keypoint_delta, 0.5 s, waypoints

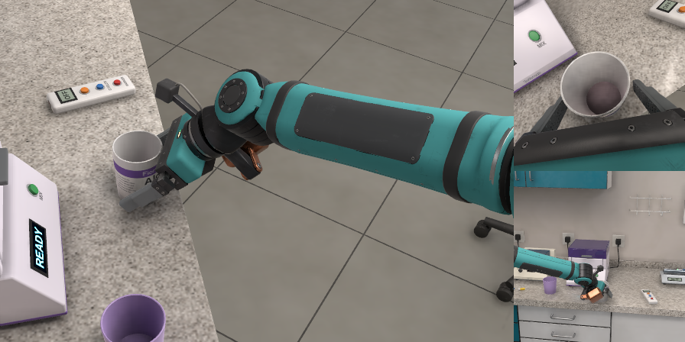R -124 684 706, -72 69 9, 13 0 99, 110. Camera 719, 5 68 73, 100 -7 0

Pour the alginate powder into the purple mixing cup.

R488486503501501500500501500
